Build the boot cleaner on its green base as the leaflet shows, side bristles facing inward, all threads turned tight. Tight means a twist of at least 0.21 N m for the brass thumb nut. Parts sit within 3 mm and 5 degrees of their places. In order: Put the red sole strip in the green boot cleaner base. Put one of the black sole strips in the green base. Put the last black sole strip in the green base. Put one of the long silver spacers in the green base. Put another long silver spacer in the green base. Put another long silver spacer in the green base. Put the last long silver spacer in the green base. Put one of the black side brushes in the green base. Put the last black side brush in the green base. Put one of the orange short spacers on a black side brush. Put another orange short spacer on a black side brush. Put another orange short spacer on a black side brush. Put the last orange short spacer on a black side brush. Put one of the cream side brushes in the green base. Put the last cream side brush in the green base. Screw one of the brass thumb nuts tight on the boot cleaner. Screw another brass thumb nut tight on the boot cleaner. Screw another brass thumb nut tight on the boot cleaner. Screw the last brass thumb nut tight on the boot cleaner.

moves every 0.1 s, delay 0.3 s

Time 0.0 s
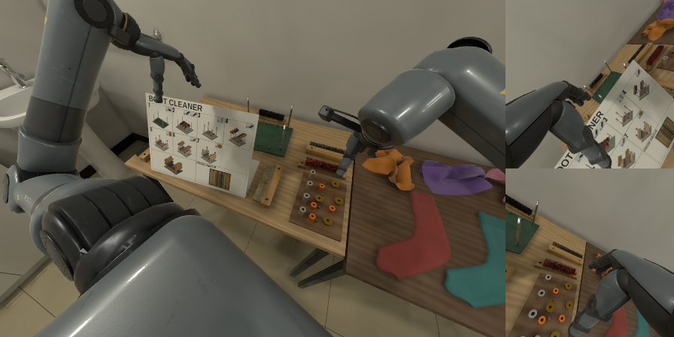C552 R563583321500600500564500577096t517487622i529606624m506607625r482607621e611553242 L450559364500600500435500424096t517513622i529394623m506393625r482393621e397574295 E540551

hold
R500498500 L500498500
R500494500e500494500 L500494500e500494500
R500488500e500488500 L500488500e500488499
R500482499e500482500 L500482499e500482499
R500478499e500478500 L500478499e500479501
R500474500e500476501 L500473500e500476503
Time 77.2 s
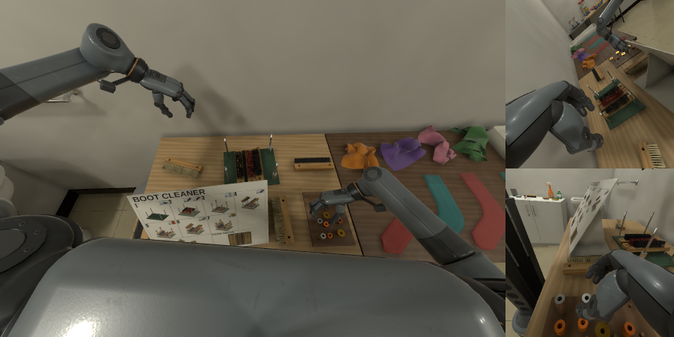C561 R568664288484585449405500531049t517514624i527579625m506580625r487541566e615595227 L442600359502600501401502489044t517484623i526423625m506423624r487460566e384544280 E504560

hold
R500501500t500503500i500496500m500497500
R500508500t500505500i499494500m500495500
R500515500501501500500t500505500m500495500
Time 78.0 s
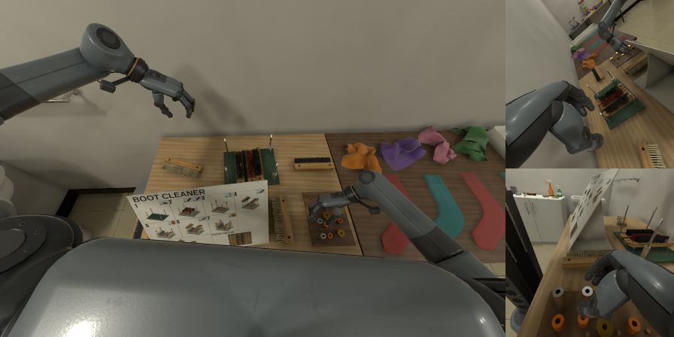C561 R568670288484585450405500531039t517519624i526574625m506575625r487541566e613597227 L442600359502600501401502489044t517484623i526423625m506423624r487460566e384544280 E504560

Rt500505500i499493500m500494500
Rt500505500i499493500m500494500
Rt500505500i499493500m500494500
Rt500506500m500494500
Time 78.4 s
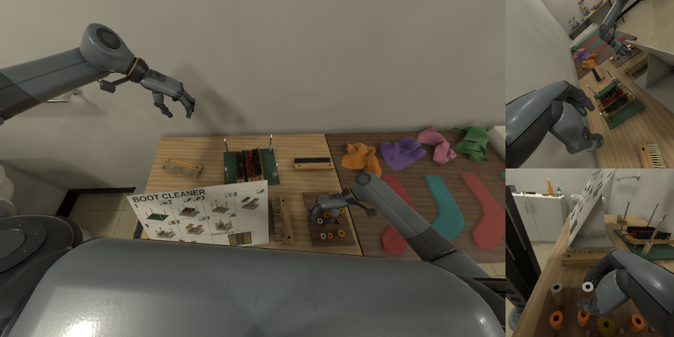C561 R568674288484585450405500531026t517524624i525565625m506568625r487541566e612598228 L442600359502600501401502489044t517484623i526423625m506423624r487460566e384544280 E504560

Rt500506499i500497499m500494499
Rt500506498i500495498m500498499
Rt502517494i499489496m500493496r500500498
Rt503523492i499486495m500490495r500500497
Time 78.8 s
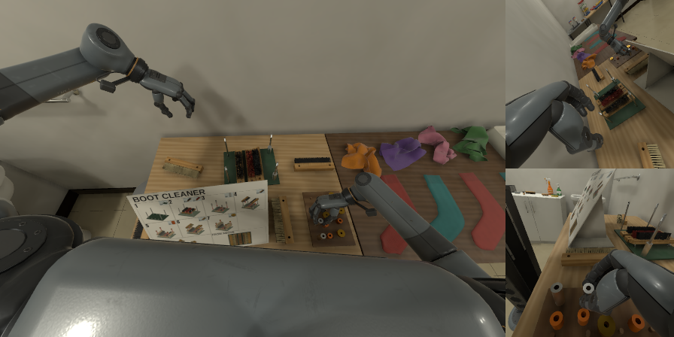C561 R568673288484585450405500531014t517529624i525559626m506561625r487541566e612598228 L442600359502600501401502489044t517484623i526423625m506423624r487460566e384544280 E504560

hold
R500499500t503522492i499486495r500500497
R500493500i499487495r500500497
R498485501
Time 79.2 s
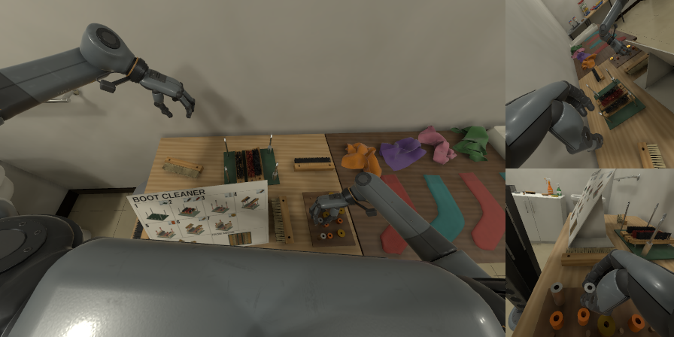C561 R568673288484585450405500531010t517531623i524557625m506560624r487541564e612598228 L442600359502600501401502489044t517484623i526423625m506423624r487460566e384544280 E504560

R488480506t502520493r500500497
R476477512501499500500
R464478518502499501500t502519494i499488496m500492497r500501497
R457480521503499501500t503518494i499489496
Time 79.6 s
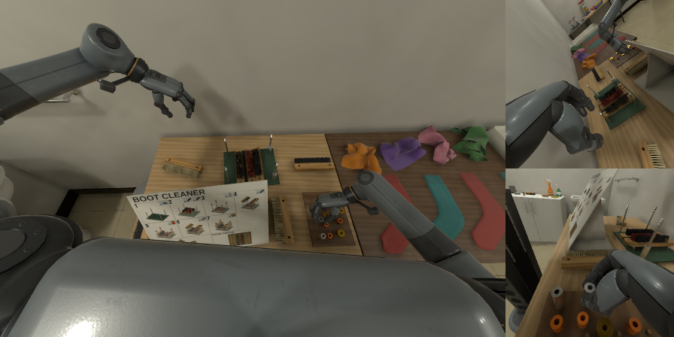C561 R567669288484585450405500531010t517532623i524557625m506560624r487541561e613597227 L442600359502600501401502489044t517484623i526423625m506423624r487460566e384544280 E504560

R455481523503499501500t503517495r500501498
R455482522502499500500r500501498
R455483522502499500500t502516495i499489496m500493497
R455484522503499501500t502516495i499490496r500501499
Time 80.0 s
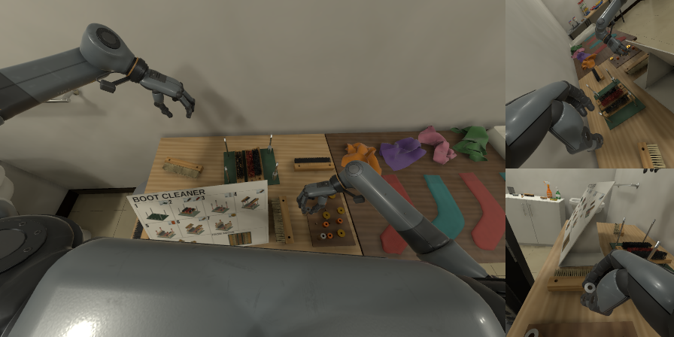C561 R551660296484587453404499530010t516532623i524557625m506560624r487541558e611599232 L442600359502600501401502489044t517484623i526423625m506423624r487460566e384544280 E504560

R455484523503499501500
R455484522503499501500
R455483522503499501500t502517495
R455483523503499501500t503519493i499488495m500492496
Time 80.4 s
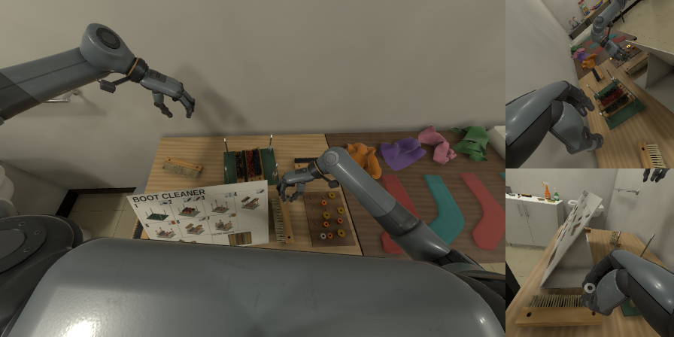C561 R532653306484588455404497528011t517531623i524557625m506560624r486543556e605604244 L442600359502600501401502489044t517484623i526423625m506423624r487460566e384544280 E504560

R455484523503499500500t503522492i499487495m500491495
R454484522503499500500t503523492m500490496
R455484522503499501500t503524491i499486494m500490495
R455484522503499501500t503525491i499485494m500489495
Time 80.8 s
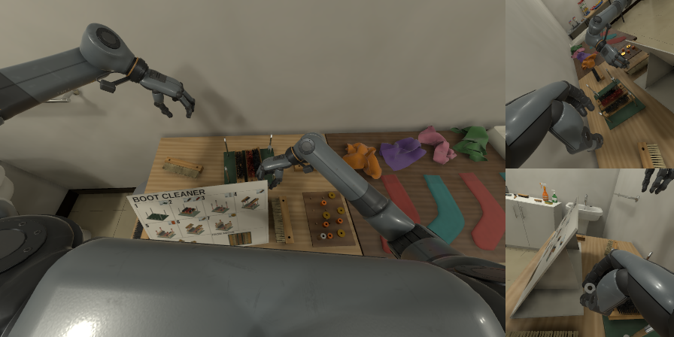C561 R513647316484590458404495526010t517531623i524557625m506560624r486543556e596607258 L442600359502600501401502489044t517484623i526423625m506423624r487460566e384544280 E504560

R455484521503500501500
R456484521503500501500t504524491i499486494
R461487519503499501500
R467490516t504523492i499487495m500490496
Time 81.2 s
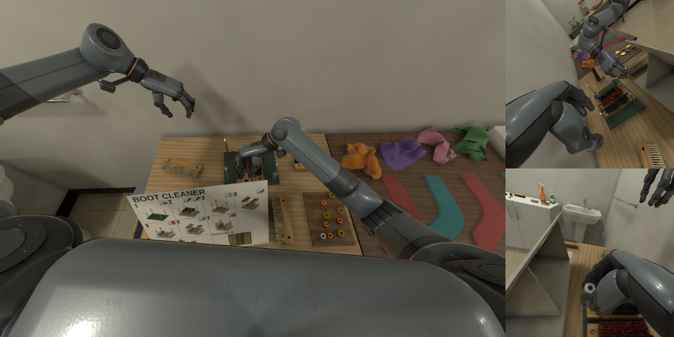C561 R493640325485591461403494524010t516532623i524556625m506560624r486543556e583607272 L442600359502600501401502489044t517484623i526423625m506423624r487460566e384544280 E504560

R477494511502500501500
R486497507
R494499503t503519494i499488496m500492496
Rt502514496i499490497m500494497
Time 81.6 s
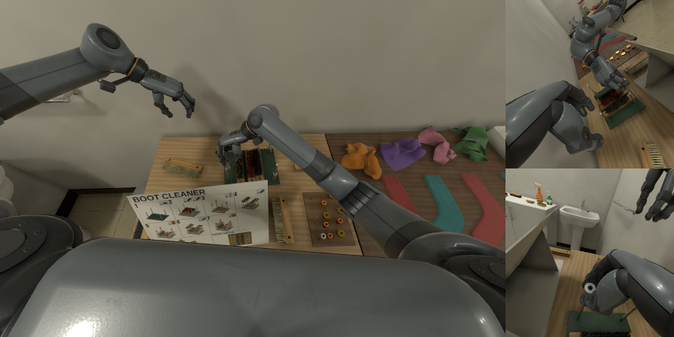C561 R477635333484592464403492523010t517532623i524557625m506560624r486543556e570603283 L442600359502600501401502489044t517484623i526423625m506423624r487460566e385544280 E504560

hold
Rt502514496i499491496
Rt502513496m500495498
R500501500499499499500i499492497
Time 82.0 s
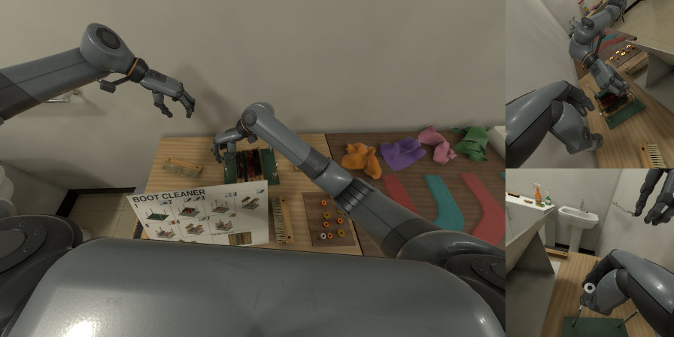C561 R475635335484592465403492523011t517531623i524557625m506560624r486543556e567602285 L442600359502600501401502489044t517484623i526423625m506423624r487460566e384544280 E504560

R500502500498499498500t502515496i499491497
R500501499498499498500t503517495i499490497m500494497
R500501499498498498500i499489496m500493497
R500502499497498497500
